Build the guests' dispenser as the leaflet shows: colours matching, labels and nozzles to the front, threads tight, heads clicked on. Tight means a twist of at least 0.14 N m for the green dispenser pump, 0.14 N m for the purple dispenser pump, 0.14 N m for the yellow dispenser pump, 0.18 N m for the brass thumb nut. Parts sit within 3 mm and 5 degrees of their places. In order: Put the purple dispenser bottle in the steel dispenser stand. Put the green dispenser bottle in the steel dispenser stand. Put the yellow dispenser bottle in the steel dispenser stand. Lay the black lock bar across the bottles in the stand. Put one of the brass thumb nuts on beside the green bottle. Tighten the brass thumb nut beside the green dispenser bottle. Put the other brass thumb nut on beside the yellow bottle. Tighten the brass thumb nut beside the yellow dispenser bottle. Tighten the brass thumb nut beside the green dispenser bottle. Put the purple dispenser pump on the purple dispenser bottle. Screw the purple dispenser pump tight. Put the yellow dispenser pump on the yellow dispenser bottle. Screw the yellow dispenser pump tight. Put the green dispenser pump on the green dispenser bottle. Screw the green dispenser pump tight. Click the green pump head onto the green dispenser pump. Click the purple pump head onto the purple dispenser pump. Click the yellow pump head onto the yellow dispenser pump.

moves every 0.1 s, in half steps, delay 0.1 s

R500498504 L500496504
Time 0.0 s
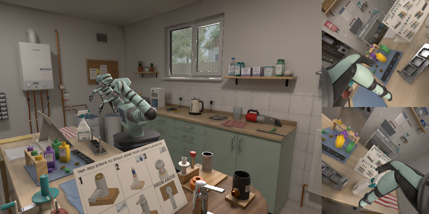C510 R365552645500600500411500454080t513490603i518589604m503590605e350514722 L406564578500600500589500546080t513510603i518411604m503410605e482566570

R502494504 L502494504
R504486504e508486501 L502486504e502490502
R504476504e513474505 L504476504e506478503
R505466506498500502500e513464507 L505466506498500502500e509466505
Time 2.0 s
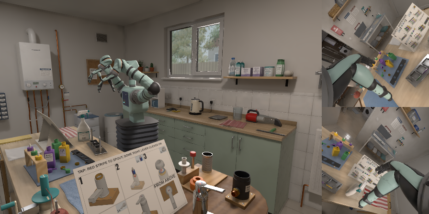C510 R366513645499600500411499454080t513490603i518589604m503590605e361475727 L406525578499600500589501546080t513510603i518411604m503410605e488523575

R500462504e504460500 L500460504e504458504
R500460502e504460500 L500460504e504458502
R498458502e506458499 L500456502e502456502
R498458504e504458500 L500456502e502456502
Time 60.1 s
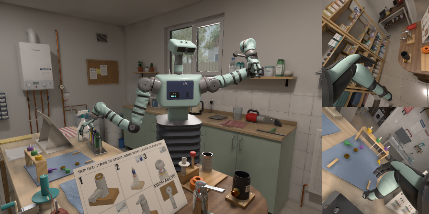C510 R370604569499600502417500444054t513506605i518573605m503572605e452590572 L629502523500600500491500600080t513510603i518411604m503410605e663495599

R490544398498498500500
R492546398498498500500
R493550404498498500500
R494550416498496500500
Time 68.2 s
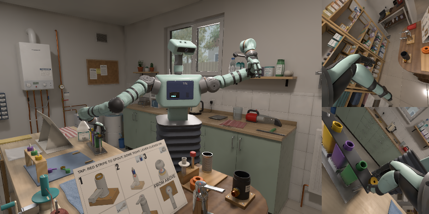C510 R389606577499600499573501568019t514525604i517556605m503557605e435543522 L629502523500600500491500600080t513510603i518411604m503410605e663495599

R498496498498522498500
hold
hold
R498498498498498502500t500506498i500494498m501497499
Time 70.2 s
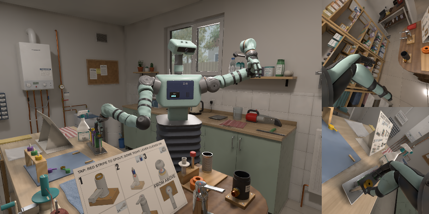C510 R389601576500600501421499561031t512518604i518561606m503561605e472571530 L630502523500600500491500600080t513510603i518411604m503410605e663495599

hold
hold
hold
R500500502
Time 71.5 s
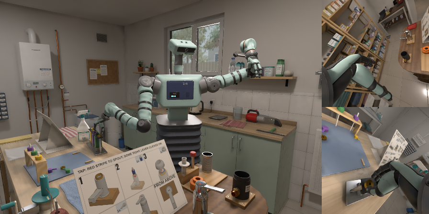C510 R389601576500600501401500516023t513521604i518556606m503557605e472579540 L630502523500600500491500600080t513510603i518411604m503410605e663495599

R498498502498400500500t500504500
R498498502498402500500i500497499
R498500502500408500500t501509498i500494499m500497499e423500530
R496514502500442500500t500502500i501500500m500499500
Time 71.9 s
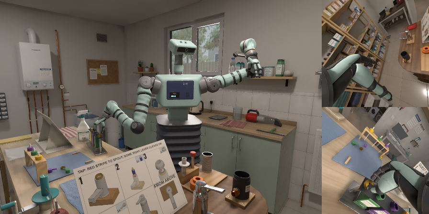C510 R390601576500600500417500444015t513525605i518552605m503552605e459584550 L629502523500600500491500600080t513510603i518411604m503410605e663495599

R496526502500488498500i500501500
R498518498498546498500i500503500m500501500
R498518498498592498500i500503501
R496518498500610500500t501496501i500503501
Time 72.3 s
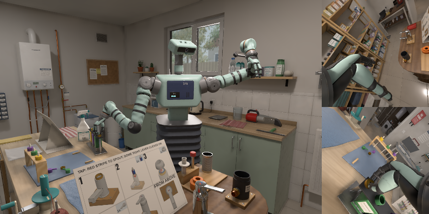C510 R389603577500600500422500437009t512529604i518550605m503552606e457585552 L630502524500600500491500600080t513510603i518411604m503410605e663495599

R494518497502614500500i500503501
R494518499502616500500t501494502
R496518498502616500500
R496518498504614498500t501494502i500505502
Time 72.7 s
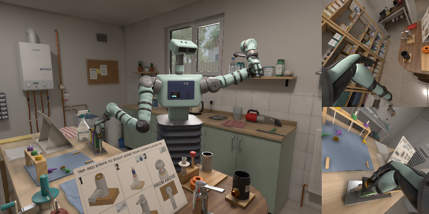C510 R389603577500600498402500518009t512529603i517550604m503552605e470579539 L630502523500600500491500600080t513510603i518411604m503410605e663495599

R494518499504614498500t501493502
R494518499502614500500e458430444
R494518499502614500500t501493502i501506502e442440463
R494518499502614498500t502492502i501507502e421436474
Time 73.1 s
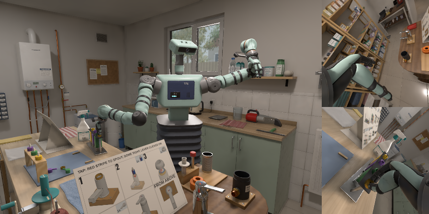C510 R389603577500600499451501587009t512529604i517549605m503552605e465562522 L630502523500600500491500600080t513510603i518411604m503410605e663495599

R494518499502614498500e404432487
R494518501502614498500t503491502i501508502e394432504
R494516501500606498500
R494502501500566498500t503490502i501509502
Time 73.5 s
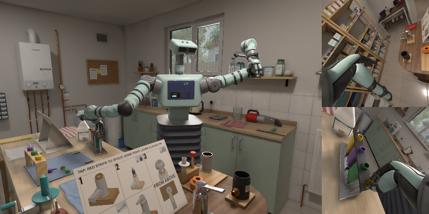C510 R389603577499600500536500593009t512529604i518549605m503552605e444546519 L630502523500600500491500600080t513510603i518411604m503410605e663495599

R494488501500516498500t503490503
R498486502500456500500t500499500i500507501
R502490500500408502500t498505499i499497499
R506492497500390502500t498506498i499495499
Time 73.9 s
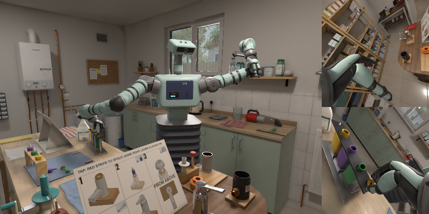C510 R388602577500600500548500588022t515520606i519558607m503552605e440542519 L628501523500600500491500600080t513510603i518411604m503410605e663495599

R508494499500386500500t499504499i500495499
R504496502500384500500
R498498502500386502500t500501500
R496500502500386502500i500499500e559572546
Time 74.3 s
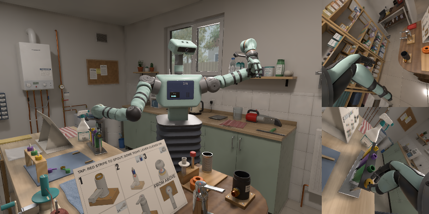C510 R389601576501600499465501594014t513526605i518553605m503552605e462557519 L630502522500600500491500600080t513510603i518411604m503410605e663495599

R496500504500384500500
R498498504500384500500e511572569
R500496502498386502500
R500496502496384500500
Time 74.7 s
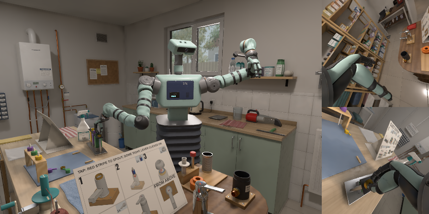C510 R389601576501600501405501533013t513526605i518552605m503552605e470572531 L629502523500600500491500600080t513510603i518411604m503410605e663495599

R500498502498384500500
R498498502498384500500e410518549
R498500504498392498500
R497514506498434500500
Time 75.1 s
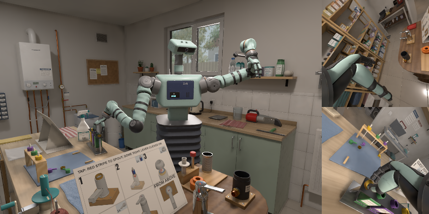C510 R390601576500600501415500448013t513526605i518552605m503552605e457580544 L630502523500600500491500600080t513510603i518411604m503410605e663495599

R494526503498486500500
R496518498498544498500e550514501
R500516498498592496500e582504474
R498516498500612498500t501501500m500501502e590488453
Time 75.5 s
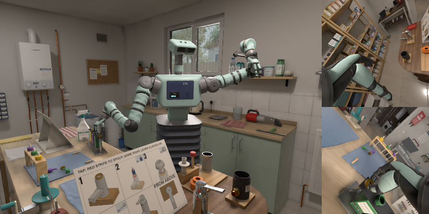C510 R389603577499600500423499436013t512526604i518552605m503551604e454581546 L630502523500600500491500600080t513510603i518411604m503410605e663495599

R496516498502616498500
R496516498502616498500
R496516498502616500500m500502503
R496516498502616500500
